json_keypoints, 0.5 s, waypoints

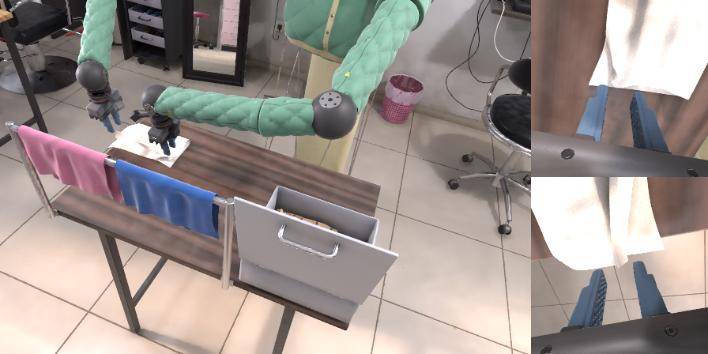R 739 -408 820, -18 -2 -98, 95 26 -18, 30. L 694 -185 820, -17 -5 -98, -94 -28 18, 25. Camera 1330 587 1653, -62 -38 -69, -60 80 10
{"right": {"points": [760.6, -405.5, 937.7, 715.6, -414.4, 824.0, 762.8, -401.5, 815.2]}, "left": {"points": [714.6, -178.4, 937.6, 672.7, -191.1, 823.6, 715.2, -178.5, 815.5]}}

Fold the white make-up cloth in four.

{"right": {"points": [742.6, -452.8, 975.2, 707.8, -443.2, 858.1, 756.4, -433.5, 855.0]}, "left": {"points": [680.6, -170.7, 993.5, 653.3, -178.8, 874.7, 696.5, -165.9, 872.5]}}
